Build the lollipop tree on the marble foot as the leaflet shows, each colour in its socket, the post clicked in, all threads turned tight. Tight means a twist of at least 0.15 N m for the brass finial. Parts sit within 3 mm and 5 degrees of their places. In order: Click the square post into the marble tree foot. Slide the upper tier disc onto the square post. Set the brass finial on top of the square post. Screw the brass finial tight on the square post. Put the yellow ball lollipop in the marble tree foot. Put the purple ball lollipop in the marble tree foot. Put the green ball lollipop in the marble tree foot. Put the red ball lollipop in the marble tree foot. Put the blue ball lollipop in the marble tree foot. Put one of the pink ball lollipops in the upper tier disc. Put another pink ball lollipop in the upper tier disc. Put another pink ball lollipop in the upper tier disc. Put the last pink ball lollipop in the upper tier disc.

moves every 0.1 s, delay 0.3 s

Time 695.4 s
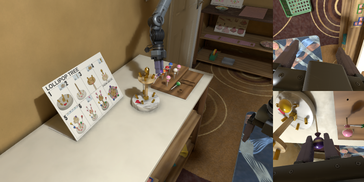C534 R536664533510589455557532576027e559547608 L594627361500600500432500573094e656584427

R499504494
R500501501500500500500
hold
hold
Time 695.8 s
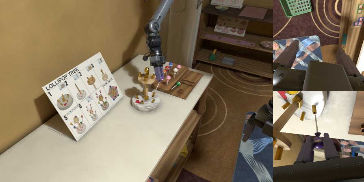C534 R536668522518582446554537575027e558557601 L594627361500600500432500573094e656584427

hold
R498501500
R497502499
R498503498
R498504498
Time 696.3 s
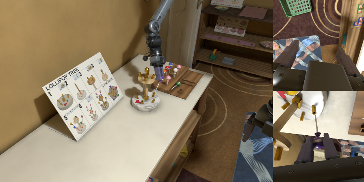C534 R536668522518582446554537575027e558557600 L594627361500600500432500573094e656584427

R498505498
R498505499
R498504499
R498504499
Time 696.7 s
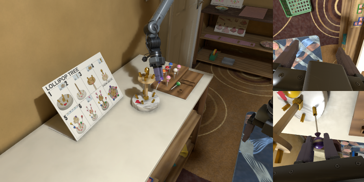C534 R535669522518582446554537575027e558558599 L594627361500600500432500573094e656584427

R498505499
R498505499
R498504499
R498504499
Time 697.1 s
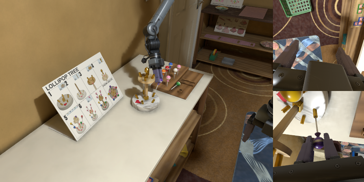C534 R535671521518582446554537575027e557560597 L594627361500600500432500573094e656584427

R498504499
R498504500
R499503500
hold
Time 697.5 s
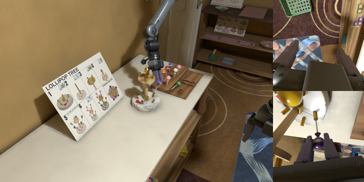C534 R534673521518582446554537575027e557561596 L594627361500600500432500573094e656584427

hold
hold
R500499500500500500510
hold
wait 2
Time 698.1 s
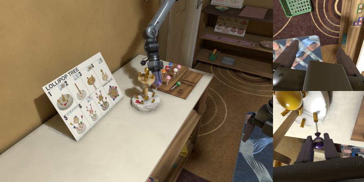C534 R533674520518582446554538575027e557562595 L594627361500600500432500573094e656584427

hold
hold
hold
hold
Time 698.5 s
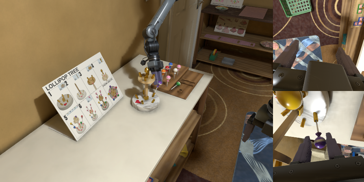C534 R533674520518582446554538575037e557562595 L594627361500600500432500573094e656584427

R498482514501501500463
R498467526502503500500
R507475531506506500500e507469530
R521490527510510500500
R529498524511513500500
R528501524512513500500
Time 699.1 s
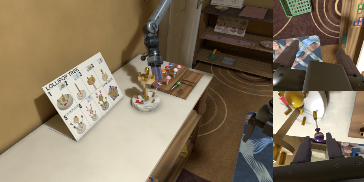C534 R533667526516583447556536575032e557555602 L594627361500600500432500573094e656584427

R527503524512513500500
R527504523512513500500
R528507523512513500500
R526509522512513500500
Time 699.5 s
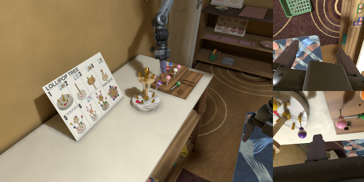C534 R544664538508591460569524569000e563546611 L594627362500600500432500573094e656584427

R525513521512513500500
R523517520512513500500
R523521519512513500500
R520526518512513500500
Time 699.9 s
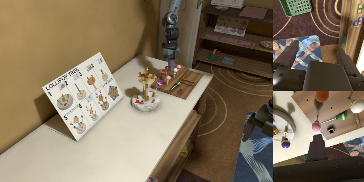C534 R556667548502597476581512557000e571545615 L594627361500600500432500573094e656584427

R516532514510510500500
R510533509506507500500
R505521504503503500500
R501507502
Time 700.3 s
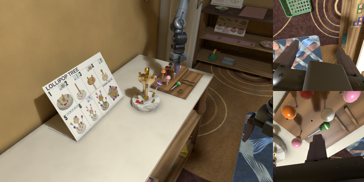C534 R566678557499600496592502539000e582555612 L594627361500600500432500573094e656584427

R500500501
hold
hold
hold
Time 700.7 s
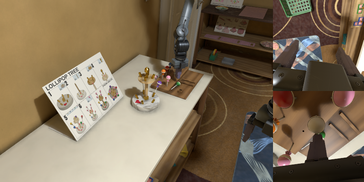C534 R568686559499600500594501535000e584558609 L594627361500600500432500573094e656584427

R500511500
R500521500
R500518499
R500510500
hold
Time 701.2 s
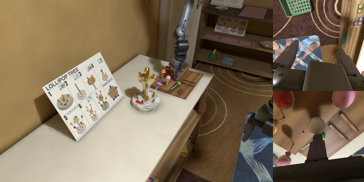C534 R568688559499600500594501535000e585560608 L594627362500600500432500573094e656584427

R500501500
hold
hold
R502500498
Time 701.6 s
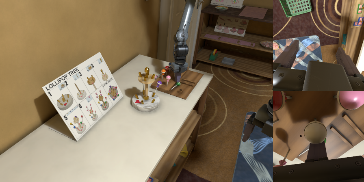C534 R568693559499600500594501535000e585563605 L594627361500600500432500573094e656584427

R505501495
R508501494
R509501493
R509501493
R509501493
R509501493
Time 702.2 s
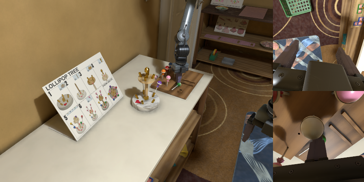C534 R570693557499600500594501535000e586564605 L594627361500600500432500573094e656584427

R508501494
R507501494
R506501495
hold
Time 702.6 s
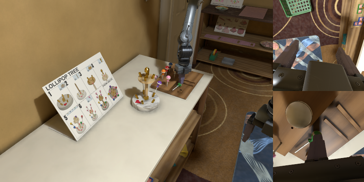C534 R574693554499600500594501535000e588565604 L594627361500600500432500573094e656584427

hold
R500500500500500499500
hold
hold
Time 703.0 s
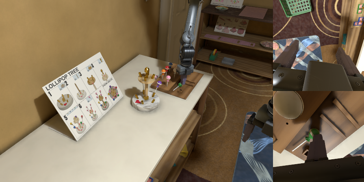C534 R576693552499600500594501535000e589565604 L594627361500600500432500573094e656584427

R500499500500501500513
R498493499499506501500
R497487498497511501500
R497490498496515500500
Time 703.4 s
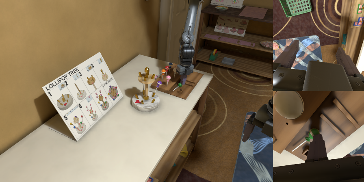C534 R576693552500600500594500535000e589565604 L594627361500600500432500573094e656584427

R496496497496517500500
R496499496495517501500
R495499497495517501500
R496499498496517501500
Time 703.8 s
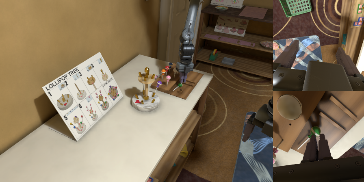C534 R575689551499600497598502520013e591563606 L594627362500600500432500573094e656584427

R495499497496517501500
R495499497495517501500e518501498
R495499498495517501500
R496499498496517501500
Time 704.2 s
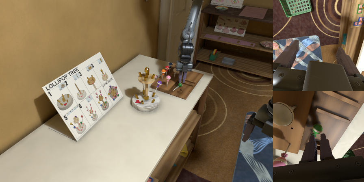C534 R573689550496599490600503494013e597563606 L594627361500600500432500573094e656584427

R495499497496517501500
R495499497495517501500
R495499498495517501500
R495499498495517501500
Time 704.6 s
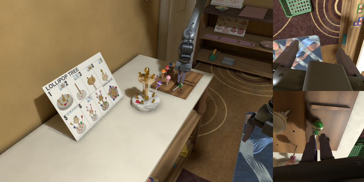C534 R571688549491599485595504468013e605563605 L594627361500600500432500573094e656584427

R495499497496516501500
R497499498498510501500
hold
hold
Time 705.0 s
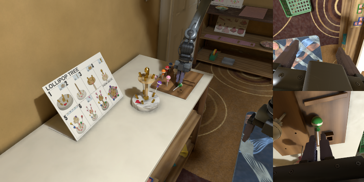C534 R569688548486597481583501444013e611564603 L594627361500600500432500573094e656584427

R498511498
R497521496500500499500
R496524494499500499500
R496522496
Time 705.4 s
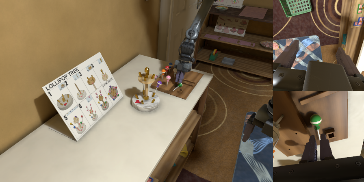C534 R568688547483597481577501437013e614564602 L594627361500600500432500573094e656584427

R498513498
R499504499
hold
R500500500500500500487
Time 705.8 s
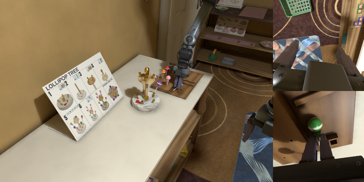C534 R566697546484597480577500437013e610571596 L594627361500600500432500573094e656584427

hold
hold
hold
hold
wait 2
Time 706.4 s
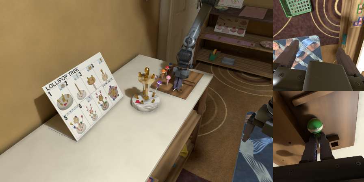C534 R566699545484597480577500437013e610572595 L594627361500600500432500573094e656584427

hold
R500483500
R501466500
R501461502
R500464500500500500500
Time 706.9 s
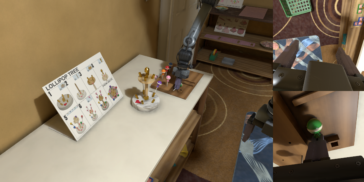C534 R566698545484597480577500437002e610572595 L594627361500600500432500573094e656584427

R499477499
hold
hold
hold
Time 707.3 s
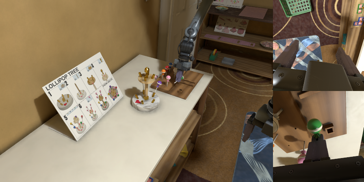C534 R566683545484597480577500437002e614563603 L594627361500600500432500573094e656584427

R497500491506494501500
R495499482511489502500
R493498477512487503500
R493498478512486503500
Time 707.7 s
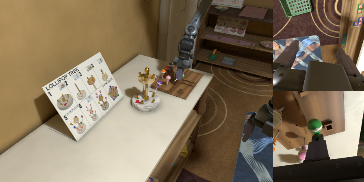C534 R566681545484597480577500437002e614562604 L594627361500600500432500573094e656584427

R493498479513486502500
R493498478513486502500
R493499478512486503500
R492499479512486503500
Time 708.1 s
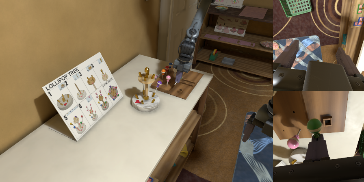C534 R563680537483598494588513454002e607568600 L594627361500600500432500573094e656584427

R491498479513486502500
R490497480513486502500
R490497480512487503500
R489498481512487503500
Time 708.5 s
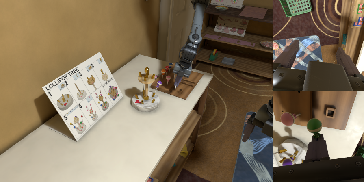C534 R560680527479597508595523477002e594575593 L594627361500600500432500573094e656584427

R488497480512486502500
R488497480512486502500
R487497481513486502500
R486497481513487502500
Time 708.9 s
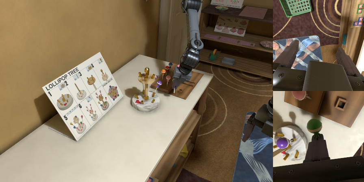C534 R555679518472593522596529502002e577580582 L594627361500600500432500573094e656584427

R485496481512487502500
R484496481512486502500
R483497482512486502500
R483497482512486502500
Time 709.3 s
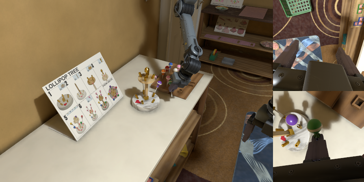C534 R549677510463587533592529528002e566582568 L594627361500600500432500573094e656584427

R482496483512486503500
R482496482512487503500
R482497482512487502500
R482497482512486502500
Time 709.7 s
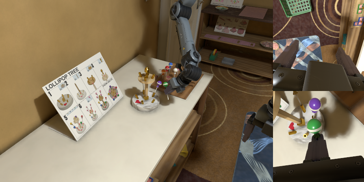C534 R542676502452579539582524552002e559582555 L594627361500600500432500573094e656584427

R481496483512486502500
R481496483512486502500
R481496484512486503500
R482496485512486503500
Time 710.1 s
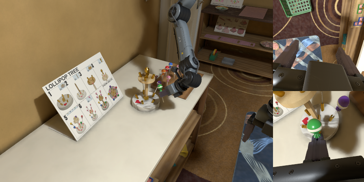C534 R533674494441569542568515572002e556582543 L594627361500600500432500573094e656584427

R481496487512487502500
R481497489512487502500
R481497492512486502500
R482497495512486502500
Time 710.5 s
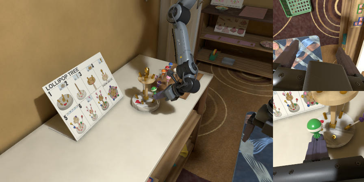C534 R525673487429559540550502586002e553580532 L594627361500600500432500573094e656584427

R481497500512486503500
R481498504512486503500
R481499509512486502500
R482501514512487502500
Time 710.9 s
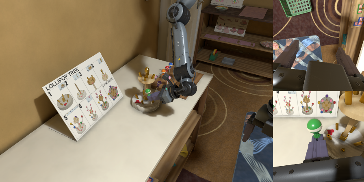C534 R516671484420549534531486594002e551577525 L594627361500600500432500573094e656584427

R486510518511488502500
R491518518509490502500
R496513511505495501500
hold
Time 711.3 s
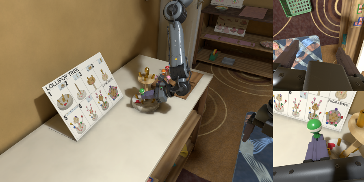C534 R508671488412541525512469594002e547574525 L594627361500600500432500573094e656584427

hold
hold
hold
R501502501500499501500
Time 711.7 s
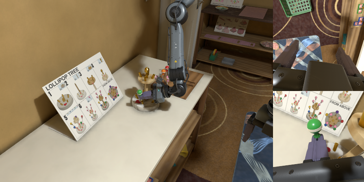C534 R505676493409537520504461592002e550576524 L594627361500600500432500573094e656584427

R502504501
R502505502
R501505502
R500505503
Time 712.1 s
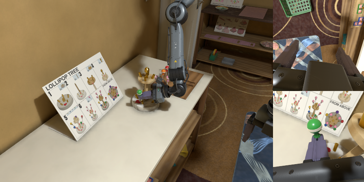C534 R505676493409537519504461592002e550576524 L594627361500600500432500573094e656584427

R501505502
R501505503
R501505502
R501505502
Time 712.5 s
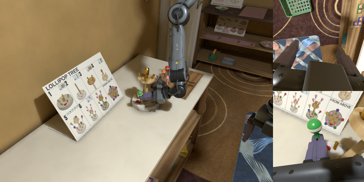C534 R506678494409537519504461592002e552577523 L594627361500600500432500573094e656584427

R501505502
R501505502
R501504502
R501503502
